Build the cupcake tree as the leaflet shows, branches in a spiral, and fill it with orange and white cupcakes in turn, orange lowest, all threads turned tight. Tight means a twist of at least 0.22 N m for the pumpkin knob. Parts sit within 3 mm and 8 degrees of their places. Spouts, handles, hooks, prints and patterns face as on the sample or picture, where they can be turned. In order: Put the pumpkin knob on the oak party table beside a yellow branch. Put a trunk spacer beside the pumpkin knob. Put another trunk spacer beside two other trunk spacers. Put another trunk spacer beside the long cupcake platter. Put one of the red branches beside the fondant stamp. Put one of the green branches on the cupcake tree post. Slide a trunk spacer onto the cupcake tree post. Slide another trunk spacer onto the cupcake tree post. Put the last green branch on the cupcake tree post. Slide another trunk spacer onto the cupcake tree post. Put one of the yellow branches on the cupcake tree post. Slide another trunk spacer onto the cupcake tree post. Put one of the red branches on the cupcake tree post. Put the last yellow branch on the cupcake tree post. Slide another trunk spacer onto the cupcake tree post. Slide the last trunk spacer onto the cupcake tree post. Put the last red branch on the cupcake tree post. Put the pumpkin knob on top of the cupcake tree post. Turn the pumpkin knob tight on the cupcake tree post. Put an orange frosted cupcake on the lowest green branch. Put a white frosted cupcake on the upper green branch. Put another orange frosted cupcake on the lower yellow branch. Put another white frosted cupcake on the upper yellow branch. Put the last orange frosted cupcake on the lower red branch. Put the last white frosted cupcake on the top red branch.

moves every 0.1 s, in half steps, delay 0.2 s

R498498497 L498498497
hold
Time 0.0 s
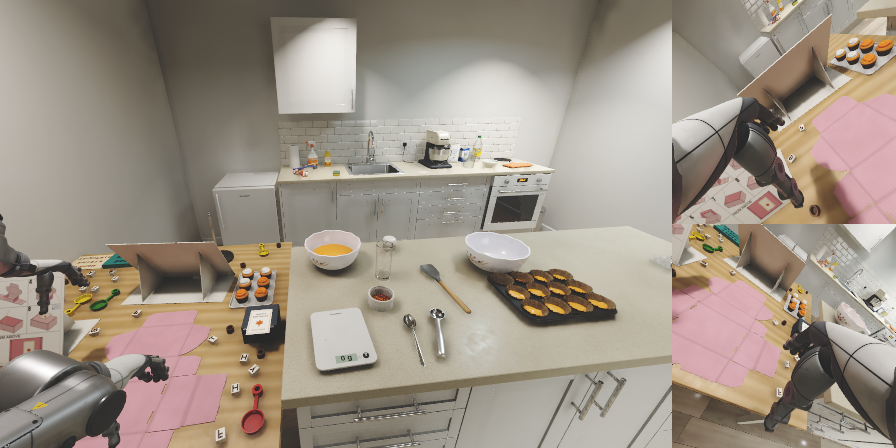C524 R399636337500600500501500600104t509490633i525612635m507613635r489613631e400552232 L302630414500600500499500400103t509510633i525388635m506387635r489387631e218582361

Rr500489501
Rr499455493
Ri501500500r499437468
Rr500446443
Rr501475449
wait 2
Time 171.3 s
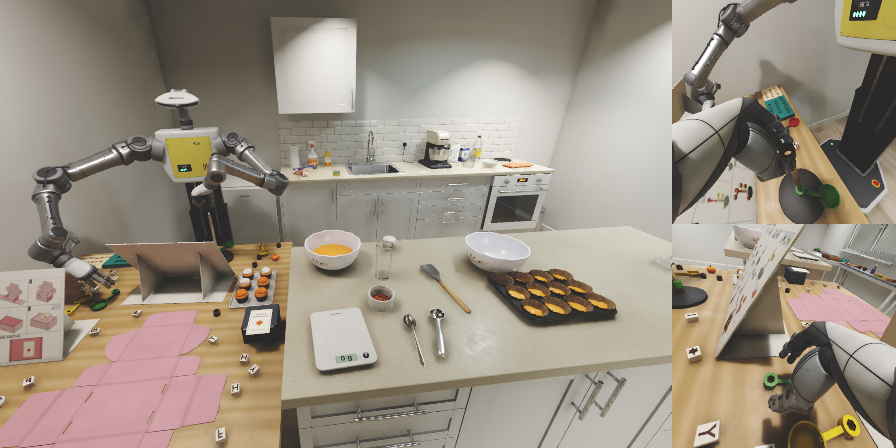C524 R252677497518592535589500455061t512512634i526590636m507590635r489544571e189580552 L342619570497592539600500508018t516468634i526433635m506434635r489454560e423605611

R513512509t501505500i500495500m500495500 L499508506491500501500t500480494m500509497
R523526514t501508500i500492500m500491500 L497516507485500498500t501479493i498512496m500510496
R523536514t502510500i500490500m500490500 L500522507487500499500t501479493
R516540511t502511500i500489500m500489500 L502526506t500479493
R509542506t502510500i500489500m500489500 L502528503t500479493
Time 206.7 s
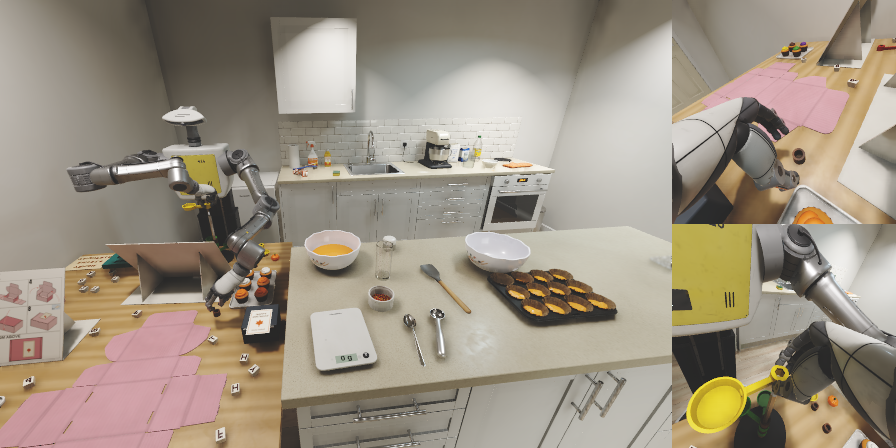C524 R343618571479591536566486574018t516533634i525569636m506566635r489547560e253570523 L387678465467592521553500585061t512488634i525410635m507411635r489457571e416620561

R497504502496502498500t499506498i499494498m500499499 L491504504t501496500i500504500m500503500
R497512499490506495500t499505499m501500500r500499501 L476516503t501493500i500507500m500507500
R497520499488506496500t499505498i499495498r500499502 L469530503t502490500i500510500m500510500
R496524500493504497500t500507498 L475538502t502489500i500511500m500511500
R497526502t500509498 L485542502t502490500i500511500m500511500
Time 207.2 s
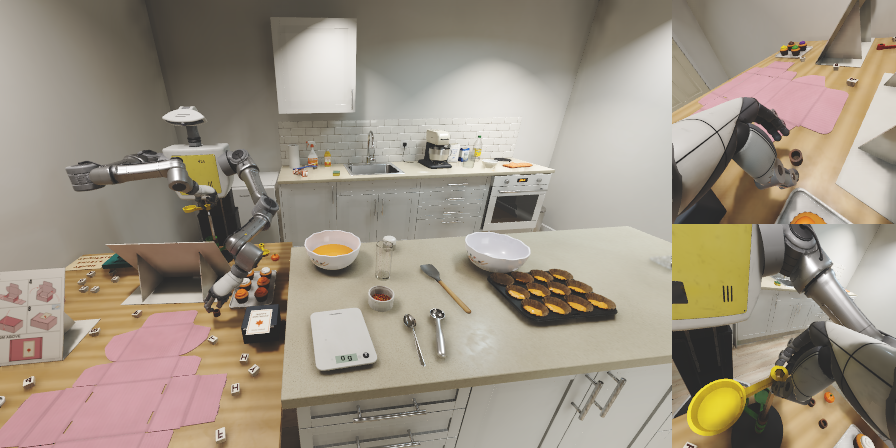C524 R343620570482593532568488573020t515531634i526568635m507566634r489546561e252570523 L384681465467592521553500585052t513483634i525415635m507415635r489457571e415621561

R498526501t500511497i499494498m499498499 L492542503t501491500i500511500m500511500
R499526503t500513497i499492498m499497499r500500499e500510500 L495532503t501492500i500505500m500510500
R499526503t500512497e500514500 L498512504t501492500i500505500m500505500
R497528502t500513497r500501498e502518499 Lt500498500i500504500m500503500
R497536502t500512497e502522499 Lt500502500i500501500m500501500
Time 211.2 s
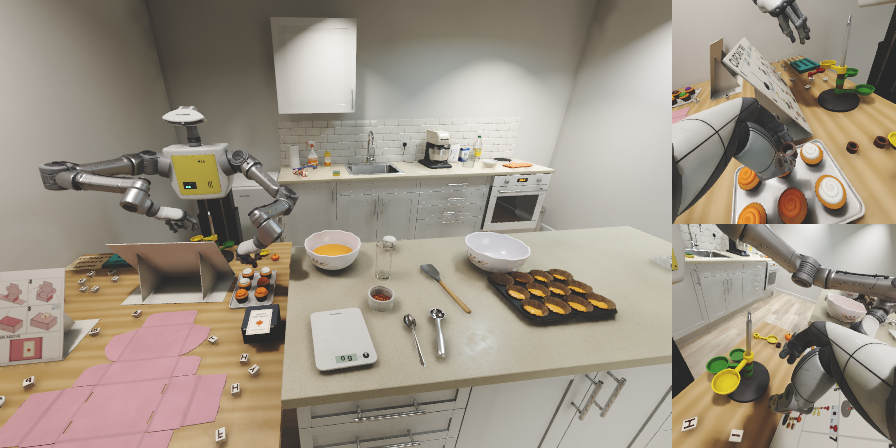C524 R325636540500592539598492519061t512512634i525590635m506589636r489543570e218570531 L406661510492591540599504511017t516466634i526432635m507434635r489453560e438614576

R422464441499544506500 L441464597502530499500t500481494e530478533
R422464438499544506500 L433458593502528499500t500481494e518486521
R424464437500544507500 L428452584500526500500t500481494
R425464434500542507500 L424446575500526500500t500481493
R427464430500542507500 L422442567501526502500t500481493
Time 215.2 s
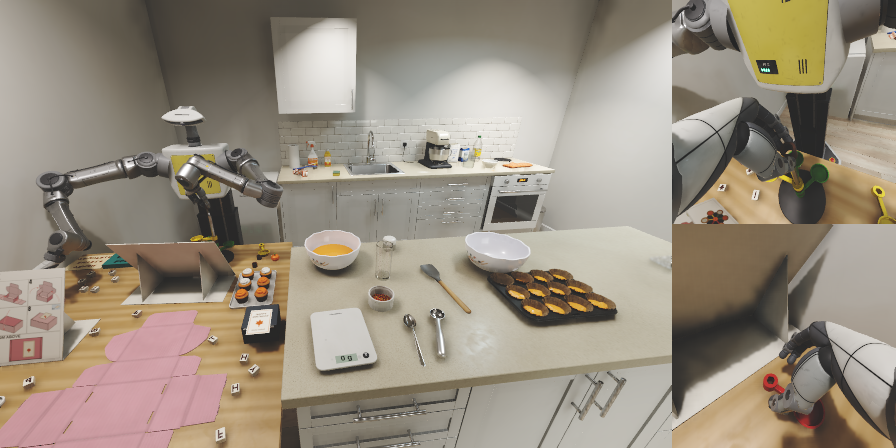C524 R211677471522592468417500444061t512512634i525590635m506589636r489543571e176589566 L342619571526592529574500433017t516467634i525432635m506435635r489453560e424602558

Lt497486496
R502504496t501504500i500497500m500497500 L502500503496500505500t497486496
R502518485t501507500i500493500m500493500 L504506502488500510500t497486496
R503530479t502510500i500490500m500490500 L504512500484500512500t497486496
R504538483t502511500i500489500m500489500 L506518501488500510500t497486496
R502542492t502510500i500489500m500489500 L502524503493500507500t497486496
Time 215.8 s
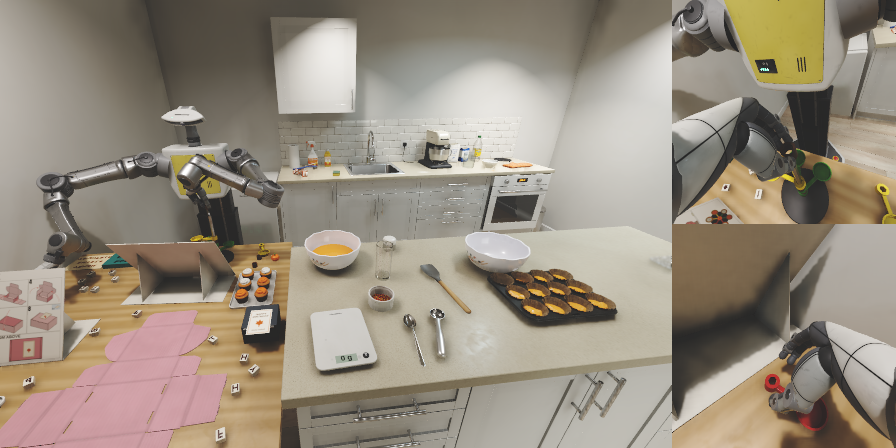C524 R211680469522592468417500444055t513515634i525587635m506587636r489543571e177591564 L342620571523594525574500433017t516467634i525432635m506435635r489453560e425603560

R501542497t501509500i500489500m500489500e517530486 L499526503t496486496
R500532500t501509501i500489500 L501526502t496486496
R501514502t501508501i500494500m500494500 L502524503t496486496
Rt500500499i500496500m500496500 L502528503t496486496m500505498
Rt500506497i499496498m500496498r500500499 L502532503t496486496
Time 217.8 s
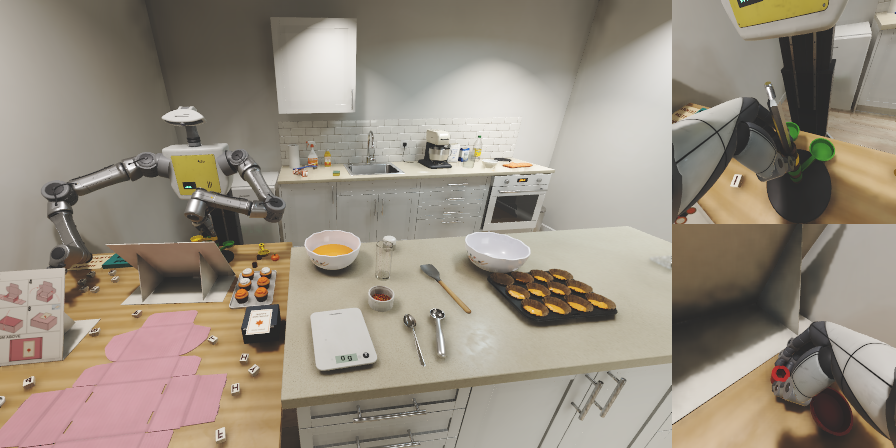C524 R211691466522592468417500444020t516532634i526568635m507568635r489546561e181599561 L342657570526592529574500433017t516467633i526432635m507435635r489453560e424625570

R538426511510458501500t501515496i498492497m499493497e486434504 L501496502t500501500i500499500m500499500
R544434512513450501500t501517495i498491497m499492497e493434500 L495474492500498500500i500499500m500499500
R544440512513446501500t501519494i498489496m499491496e498438497 L486446478500494500500t500502500i500498500m500497500
R541444512511444502500t501520494 L481426462500482500500t499506500i500494500m500493500r500501502
R539446513509444503500t502521493i498488496m500490496 L479418452500468500500t498510501i500491500m500488501r500503506
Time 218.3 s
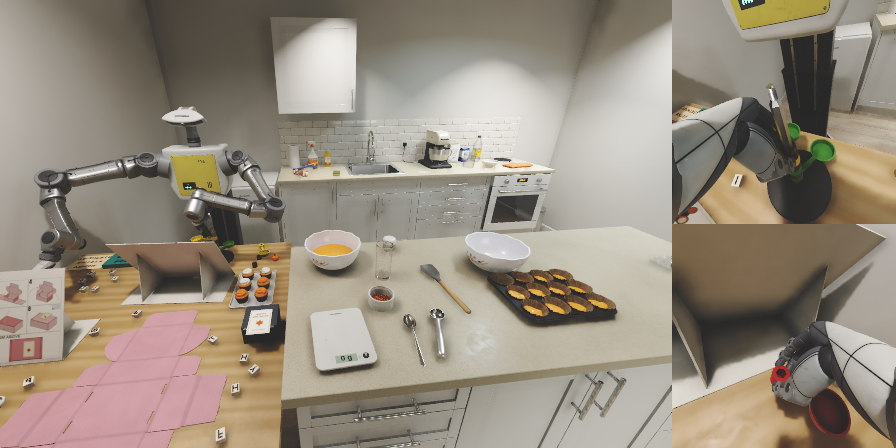C524 R220674468529594483438505421019t516532634i525568635m506568635r489547561e177584563 L341655569526592529575500433021t515469633i526430635m507433635r489453560e423624568

R537446514508444505500t502521493 L482420445500458500500t498512501i500489500m500487501r500503507
R534446516508444505500t501521493 L486426440500454500500t498512500i500489500m500487500r500502507
R531442518505444504500t501521494 L488434437500452500500t498511500i499489500m500489500r500501505
R525440520503444505500t501521494 L488440437498452501500t499507500
R516434521502444503500t501521494 L490446435498450501500r500500502
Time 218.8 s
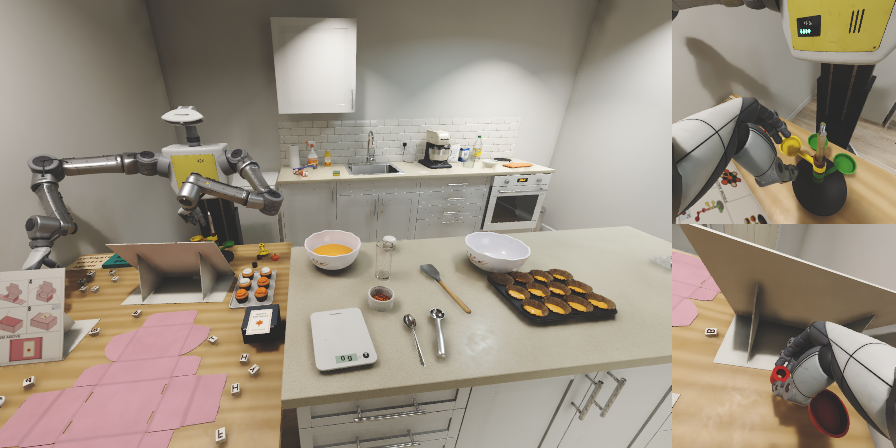C524 R230660472528596507487511402019t516532633i525567635m506568635r489547561e178568563 L335634555516592536591500459047t513481634i526418635m507418635r489456567e423612562

R507428522503446501500t501521493 L490450433500450500500i500499500
R497422525501448497500t501521493 L491456430500450500500
R488414526500448496500t501521493 L491460427498448501500
R478410526499452491500t501521493 L491464427498448501500
R470406527501456487500t501521493 L493466426497450499500
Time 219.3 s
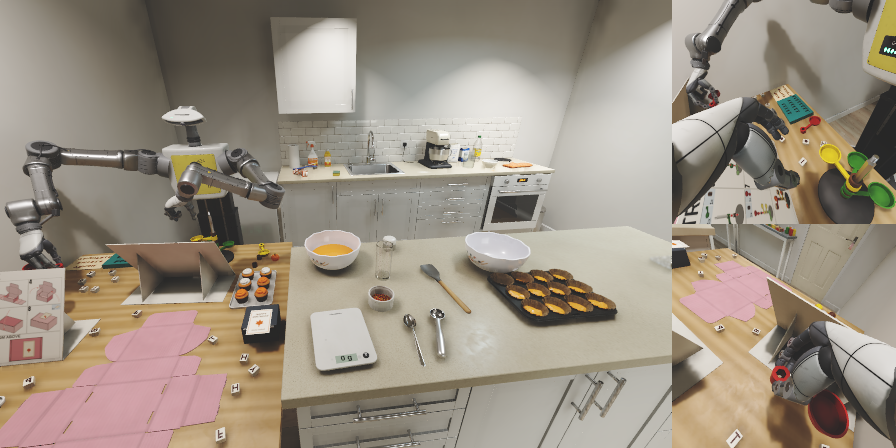C524 R232642478520596520536512408019t516532634i525567635m506568635r489547561e179555565 L330620536498592540600500505061t512488634i525410635m507411635r489457571e425603560

R461404525503458486500t501521493e498492508 L493470422497450499500
R454404525504462483500t501521493 L490472418498452501500
R456414521504470483500t501521493 L490478414498454501500
R461434518503478486500t501521493 L488482410497456499500
R477460512505486492500t501521493 L486488419497462499500
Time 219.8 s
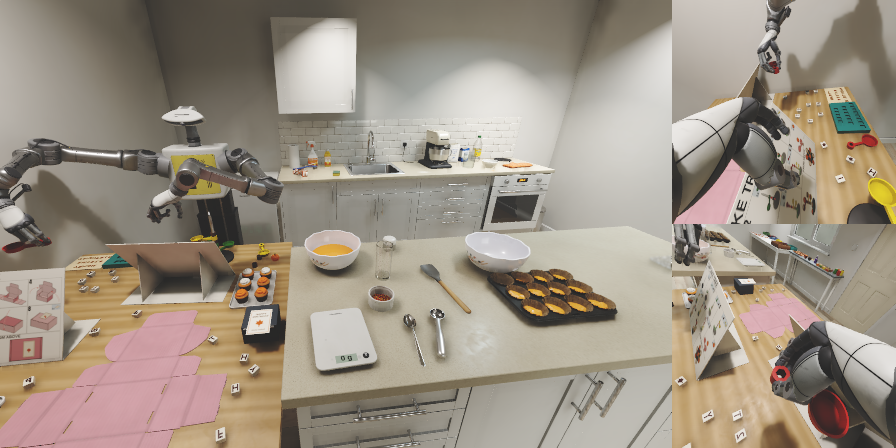C524 R223617485521594527571504430019t516532634i525567635m506568635r489547561e175552571 L326611514480592535586500550061t512488634i525410635m507411635r489457571e425597557

Rt501521493 L488494434497472499500
Rt500521493 L494500461497484499500
R502498503t500521493
Rt500521493
Rt500521493
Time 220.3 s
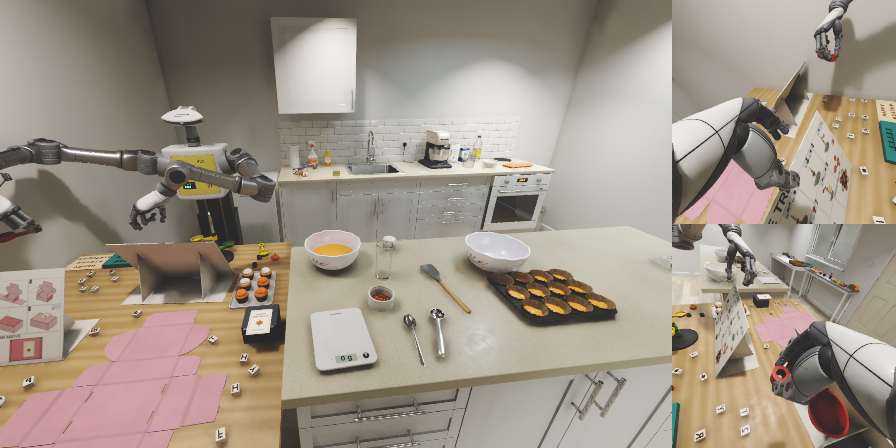C524 R218608487524592531579500438019t516532634i525567635m506568635r489547561e176552571 L322608494471592527568499574061t512488634i525410635m507411635r489457571e418593552

Rt500521493
Rt500521493i499489497
Rt500521493
R501500502t500521493
Rt500521493
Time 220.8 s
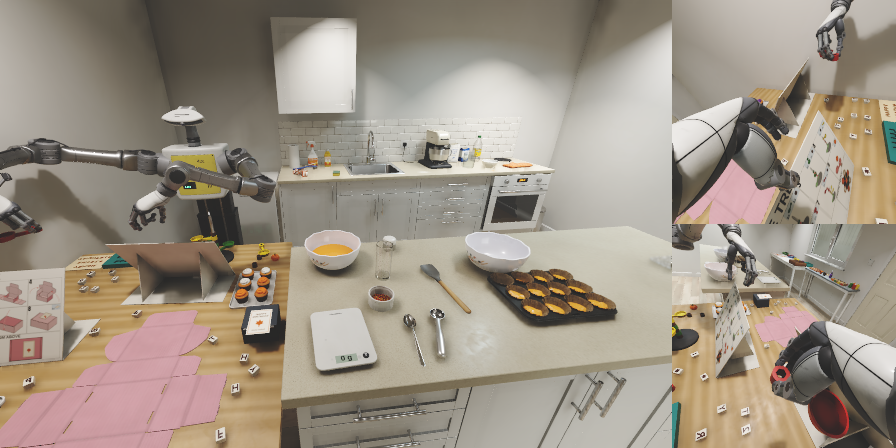C524 R218608487524592531579500438019t516532634i526567635m506568635r489547561e176552571 L322608494471592526567500574061t512488634i525410635m507411635r489457571e418593552

Rt500521493
Rt500521493
Rt500521493
Rt500521493i498488496 B499501501
Rt500521493 B493503506
Rt500521493 B483507514
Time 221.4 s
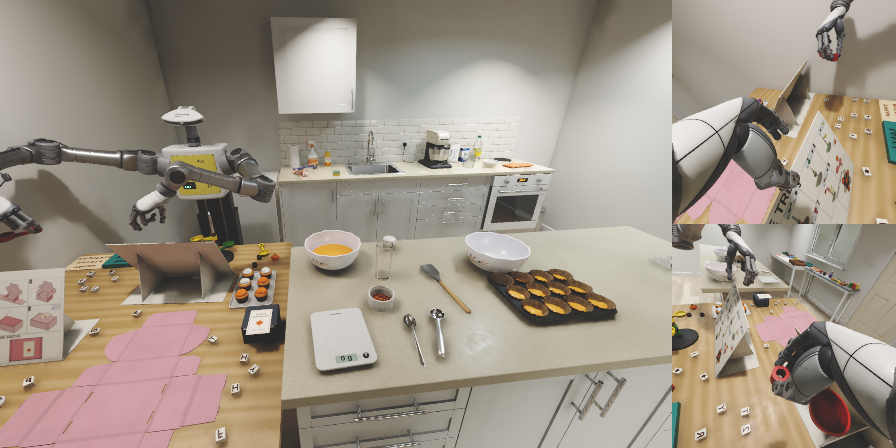C524 R218608487524592531579500438019t516532634i526567635m506568635r489547561e176553571 L322608494471592526567500574061t512488634i525410635m507411635r489457571e418593552

Rt500521493 B473511522
Rt500521493 L506492513 B464514529
Rt499516495i498491497m500492497r500500499 B456517536
Rt499514496i498492498m500493497 B449520541
Rt499514496 B444522545
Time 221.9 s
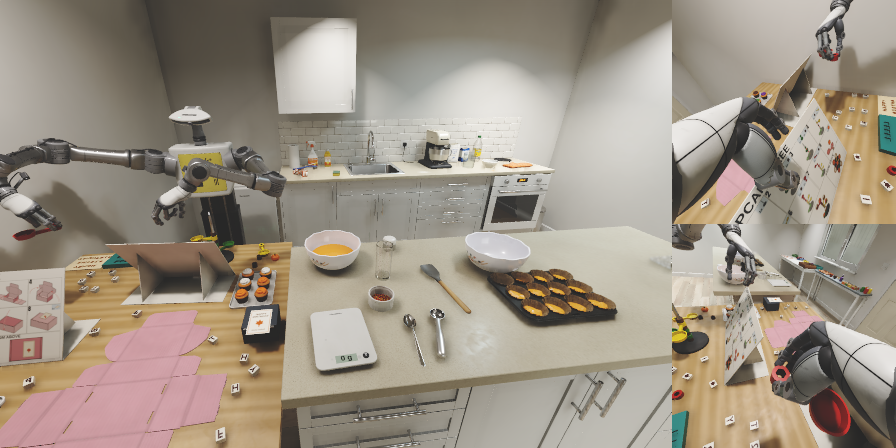C524 R234608494522592533583500444019t516532634i526567635m507568635r489547561e183552575 L337608509469592524562500579061t512488634i525410635m507411635r489457571e427593572

Rt499514496 B441523549
Rt499514496i498491497 B439523551
Rt499514496 B438523550
Rt499514496 B439522549
Rt499514495 B443521546
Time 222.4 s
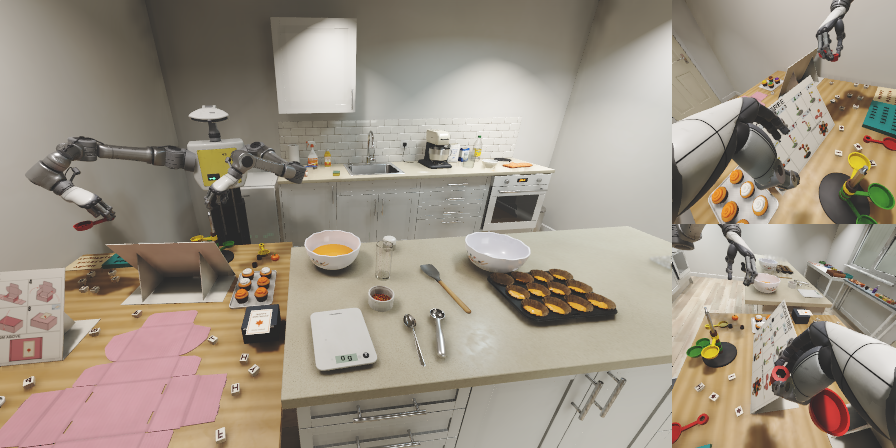C524 R270608517515592536592500460019t516532634i526567636m507568635r489547560e205552586 L369608550465592518546500589061t512488634i525410635m507411635r489457571e445593625

Rt499514495 B448520543
Rt499515496 B455518538
Rt499515496i499492498 B462515531
Rt499515496 B471512524
Rt499515496 B480508517
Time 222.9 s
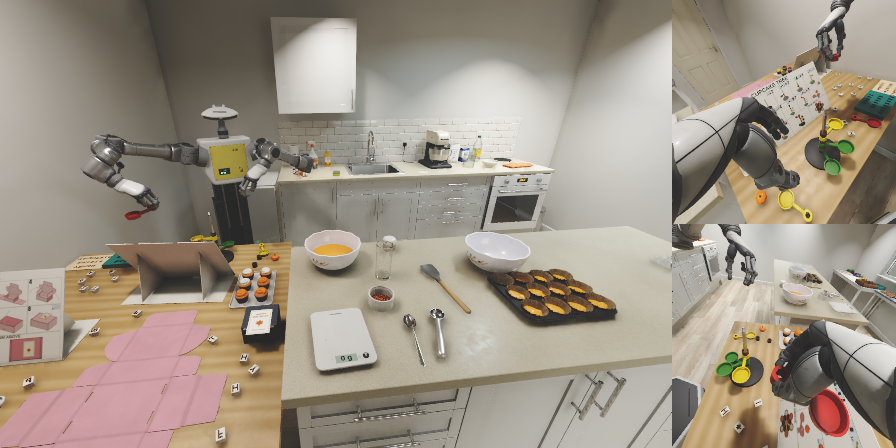C524 R296608541510592538597500475019t515532634i526567635m507567635r489547560e224553600 L388608589463592512532500595061t512488634i525410635m507411635r489457571e453593680

Rt499515496 B490504508
Rt499515496
Rt499515496
Rt499515496
Rt499515496
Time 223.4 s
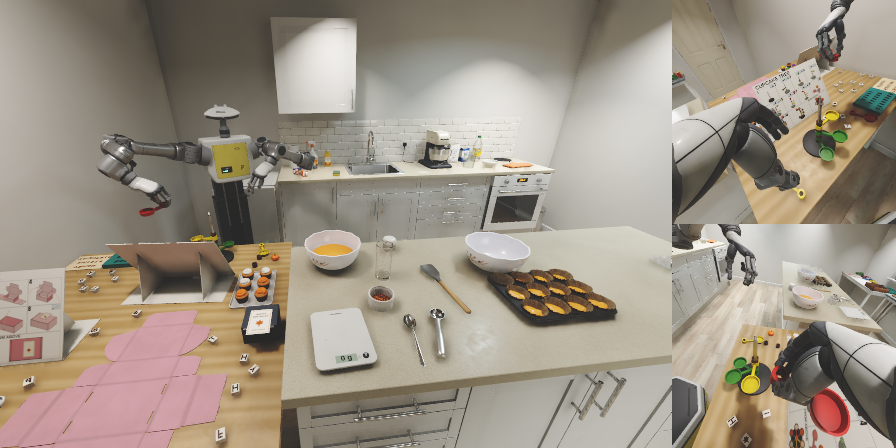C524 R304608549508592539598500480019t515532634i526567636m507567635r489547560e229553605 L394608602463592510527500596061t512488634i525410635m507411635r489457571e453593698

Rt499515496
Rt499515496
Rt499515495
Rt499515495
Rt499515496
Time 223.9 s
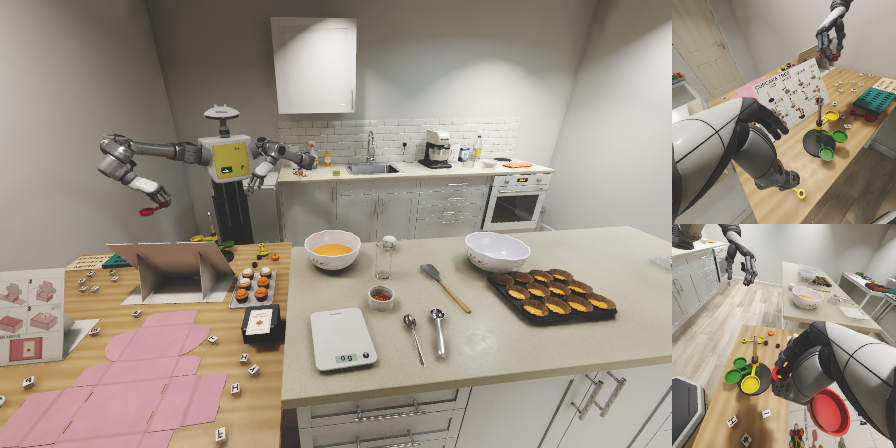C524 R304608550508592538598500480019t515532634i526567636m507568635r489547560e229552606 L394608602463592510527500596061t512488634i525410635m507411635r489457571e453593698

Rt499514496
Rt499514496 L505514511495492503500
Rt499515496 L509538518490480506500
Rt499515496 L512562519487466509500
Rt499515496 L510576515487458509500
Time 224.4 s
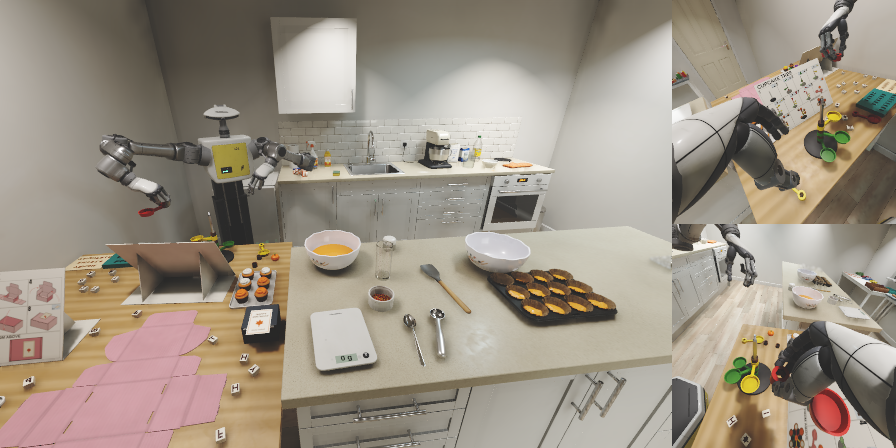C524 R304609549508592539598500480019t515532634i526567636m507567635r489547560e229552606 L394611603461592507523503597061t512488634i525410635m507411635r489457571e454595699

Rt499515496 L505586511487454509500
Rt499515496 L499592510487454509500
Rt499515496 L494594509489454505500
Rt499515496 L494594509492452503500
Rt499515496 L491590508494450502500
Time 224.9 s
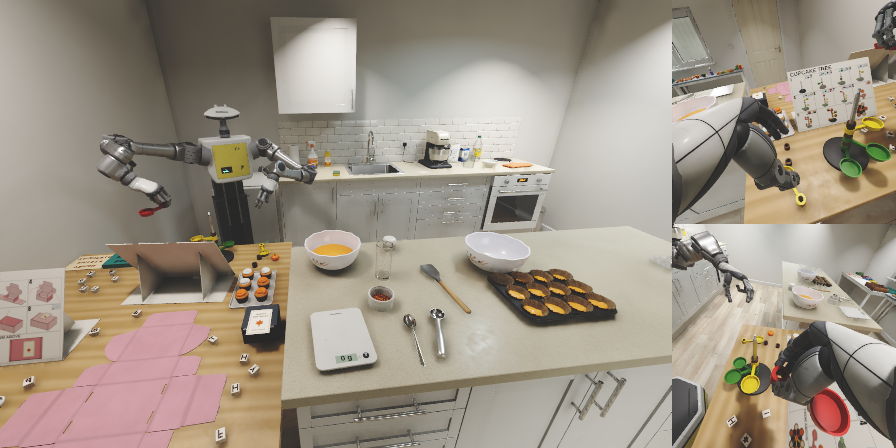C524 R304608549508592539598500480019t515532634i526567636m507567635r489547560e229553606 L396633604457588479482515597061t512488634i525410635m507411635r489457571e453620714

Rt499515496 L489586509498448501500
Rt499515496 L487576509500446500500
Rt499515496 L488566508504444500500
Rt499515496 L487556506508444502500
Rt499515496 L488548503511444502500
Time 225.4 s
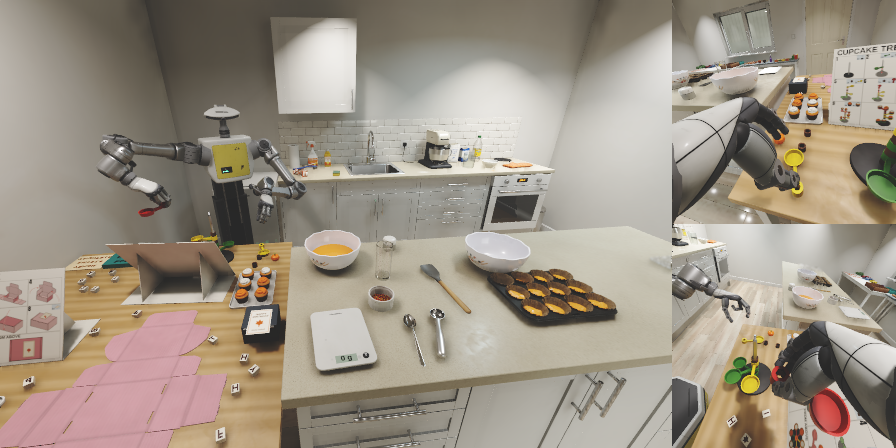C524 R304608549508592539598500480019t515532634i526567636m507568635r489547560e229553606 L394656605471586458438516577061t512488634i525410635m507411635r489457571e433649720

Rt499515496i498491497 L488542503512444504500e419526455
Rt499515496m500494498 L488538503512444504500e421516451
Rt499515496 L489536502513444506500e420510449
Rt499515496 L489534502513444509500e420504449
Rt499515495i499492497 L491536501510450508500
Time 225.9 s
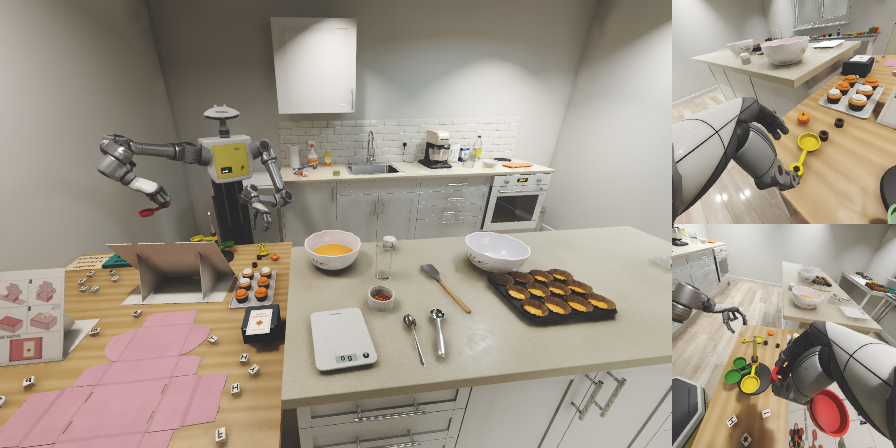C524 R304608549508592539598500480019t515532634i526567635m507567635r489547560e229553606 L392668606490589457407507536061t512488634i525410635m507411635r489457571e410660712

Rt499515495 L492538503508462505500
Rt499515495 L496530505505476504500
Rt499514496 L499512503503490501500
Rt499514496
Rt499514496 L501498502500500500500
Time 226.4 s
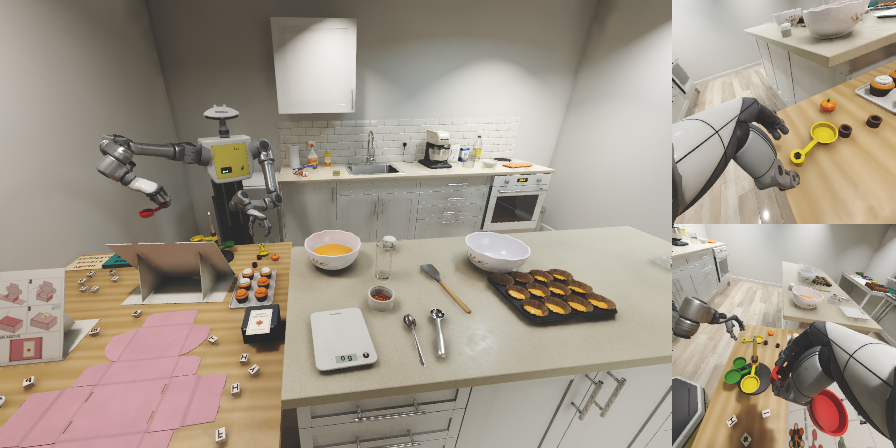C524 R304609549508592539598500480019t516532634i526567635m507567635r489547560e229553606 L390677606499592460400500503061t512488634i525410635m507411635r489457571e393661705

Rt499514496
Rt499514496 L505508497t501496500i500504500m500504500
Rt499514496 L513522487t501493500i500507500m500507500
Rt499514496 L515534486t502490500i500510500m500510500
Rt499514496 L510540489t502489500i500511500m500511500
